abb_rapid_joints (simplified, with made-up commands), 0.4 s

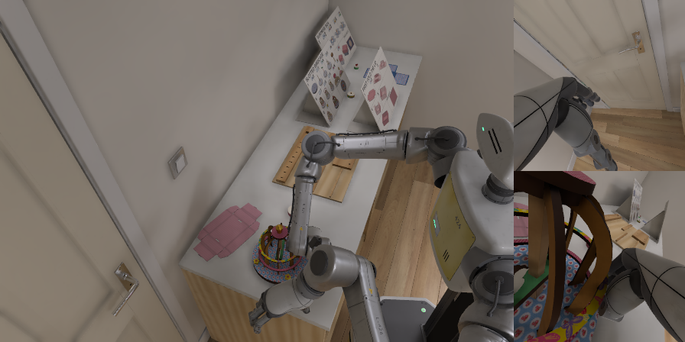R joints 75 30 -101 93 -113 100 1, 500 -166 42, 14 -7 -99, -7 -100 7, 9, tips 16 35 133, 26 61 135, 7 61 135, -11 46 60. L joints 71 72 -50 137 66 -101 92, 569 251 414, 0 0 -100, -96 -29 0, 104, tips 9 10 133, 25 -112 135, 6 -113 135, -11 -113 131. Torso joints 798. Base. Camera 531 625 1310, 11 -68 -73, -99 -8 -7
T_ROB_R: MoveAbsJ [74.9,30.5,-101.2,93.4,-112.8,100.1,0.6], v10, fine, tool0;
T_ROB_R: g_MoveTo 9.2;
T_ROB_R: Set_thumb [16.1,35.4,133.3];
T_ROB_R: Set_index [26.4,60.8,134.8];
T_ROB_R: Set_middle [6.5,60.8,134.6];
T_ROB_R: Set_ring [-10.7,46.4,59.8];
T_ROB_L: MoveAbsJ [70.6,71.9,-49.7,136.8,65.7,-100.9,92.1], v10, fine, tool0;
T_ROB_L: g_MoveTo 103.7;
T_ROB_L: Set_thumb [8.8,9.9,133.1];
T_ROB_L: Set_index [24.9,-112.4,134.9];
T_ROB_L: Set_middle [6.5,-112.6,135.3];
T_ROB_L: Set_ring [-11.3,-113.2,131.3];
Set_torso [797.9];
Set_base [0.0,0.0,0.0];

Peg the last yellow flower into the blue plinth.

T_ROB_R: MoveAbsJ [74.6,30.2,-101.3,92.9,-113.1,99.8,0.6], v10, fine, tool0;
T_ROB_R: g_MoveTo 0.0;
T_ROB_R: Set_thumb [16.1,34.4,133.3];
T_ROB_R: Set_index [26.4,61.9,134.8];
T_ROB_R: Set_middle [5.8,60.8,134.6];
T_ROB_R: Set_ring [-10.7,45.5,60.4];
